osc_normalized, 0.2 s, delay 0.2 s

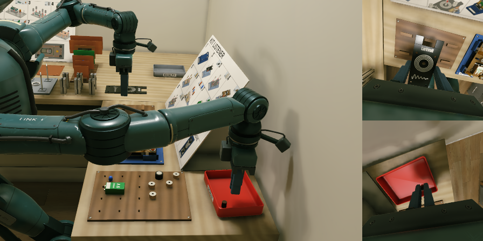R 637 -162 56, 0 0 -100, -10 -100 0, 8. L 368 274 111, 0 0 -100, -1 -100 0, 57. Base. Camera 409 -849 584, 12 88 -46, 99 -9 7

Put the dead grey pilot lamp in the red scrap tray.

[0.001, 0.000, -0.101, 0.000, 0.000, 0.000, 0.99, 0.000, 0.000, 0.000, 0.000, 0.000, 0.000, 0.07, 0.000, 0.000, 0.000]
